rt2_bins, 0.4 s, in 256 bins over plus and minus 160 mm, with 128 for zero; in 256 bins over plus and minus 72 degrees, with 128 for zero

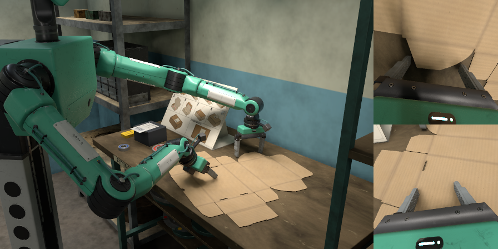R 576 87 18, 44 56 -71, 79 -62 0, 80. L 749 292 16, -5 -3 -100, -87 -48 6, 110. Base. Camera 664 -1138 669, -12 93 -35, 99 12 -1

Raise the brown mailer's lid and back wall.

0 128 128 128 128 128 128 70 124 125 129 128 128 128 0 128 128 128
